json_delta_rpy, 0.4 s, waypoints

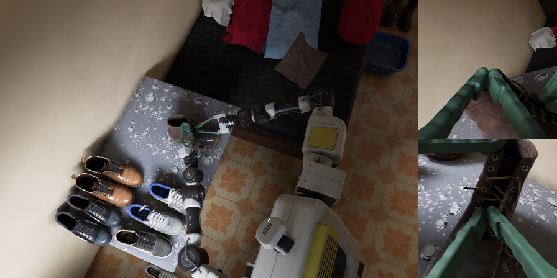R 694 -422 95, 85 43 -31, 53 -74 41, 0. L 738 -380 188, 54 -84 4, -58 -40 -71, 0. Camera 352 135 1540, 17 -34 -93, -93 -38 -4

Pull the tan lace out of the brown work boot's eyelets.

{"right": {"position": {"x": -6.6, "y": -4.2, "z": 0.7}, "rotation": {"roll": -9.0, "pitch": 0.8, "yaw": 9.4}}, "left": {"position": {"x": -0.2, "y": -1.0, "z": -10.3}, "rotation": {"roll": 0.8, "pitch": 0.5, "yaw": -0.1}}}
